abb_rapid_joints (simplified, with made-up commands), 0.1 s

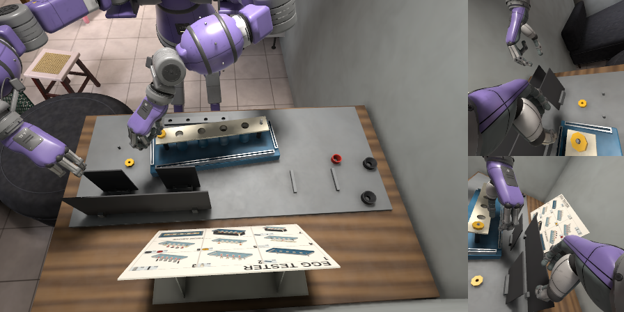R joints 122 41 -82 54 113 -74 -47, 649 -242 233, 0 0 -100, 53 85 0, 38, tips 15 20 124, 24 73 126, 6 74 125, -10 40 66. L joints 136 20 -108 93 88 -44 31, 548 -71 189, 0 0 -100, -67 74 0, 39, tips 15 -20 124, 23 -74 125, 6 -74 125, -10 -40 66. Torso joints 410. Base. Camera 966 133 797, -49 4 -87, 6 100 1
T_ROB_R: MoveAbsJ [122.4,40.8,-82.4,53.6,113.2,-74.3,-46.7], v10, fine, tool0;
T_ROB_R: g_MoveTo 38.4;
T_ROB_R: Set_thumb [14.7,20.0,124.0];
T_ROB_R: Set_index [23.9,73.3,125.5];
T_ROB_R: Set_middle [6.2,73.5,125.3];
T_ROB_R: Set_ring [-10.3,40.0,66.2];
T_ROB_L: MoveAbsJ [135.6,19.6,-108.0,92.9,88.4,-44.1,30.6], v10, fine, tool0;
T_ROB_L: g_MoveTo 38.8;
T_ROB_L: Set_thumb [15.0,-20.1,123.9];
T_ROB_L: Set_index [23.4,-73.9,125.1];
T_ROB_L: Set_middle [6.3,-73.8,125.3];
T_ROB_L: Set_ring [-9.9,-40.3,66.1];
Set_torso [410.3];
Set_base [0.0,0.0,0.0];

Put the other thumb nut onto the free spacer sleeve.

T_ROB_R: MoveAbsJ [122.3,40.8,-82.5,53.8,113.0,-74.1,-46.5], v10, fine, tool0;
T_ROB_R: g_MoveTo 38.6;
T_ROB_R: Set_thumb [14.1,19.7,124.7];
T_ROB_R: Set_index [24.1,73.8,125.5];
T_ROB_R: Set_middle [6.3,74.1,125.2];
T_ROB_R: Set_ring [-10.3,40.0,66.3];
T_ROB_L: MoveAbsJ [134.5,10.5,-108.2,87.9,85.1,-44.2,38.0], v400, fine, tool0;
T_ROB_L: Set_thumb [15.1,-19.9,123.9];
T_ROB_L: Set_index [23.5,-73.1,125.3];
T_ROB_L: Set_middle [6.3,-73.3,125.1];
T_ROB_L: Set_ring [-9.9,-40.6,66.3];
Set_torso [411.4];
